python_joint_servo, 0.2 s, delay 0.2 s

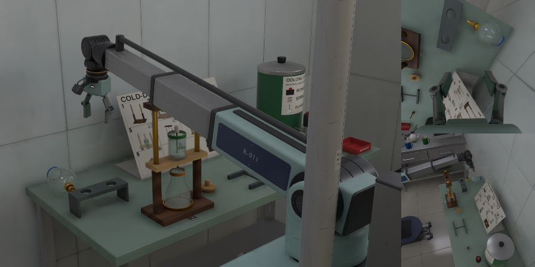R joints 0 99 223 223 -1 -93 65, 970 -10 264, 11 -1 -99, 91 41 9, 69. Torso joints 684. Base. Camera -512 799 791, 72 -60 -33, -64 -77 0
arm.servo_j([0.008, 1.734, 0.223, 0.223, -0.013, -1.623, 1.137])
arm.gripper.move(0.069)
torso.move(0.684)
base.move(0.000, 0.000, 0.000)

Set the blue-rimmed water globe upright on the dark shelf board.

arm.servo_j([-0.050, 1.646, 0.250, 0.250, -0.020, -1.500, 0.608])
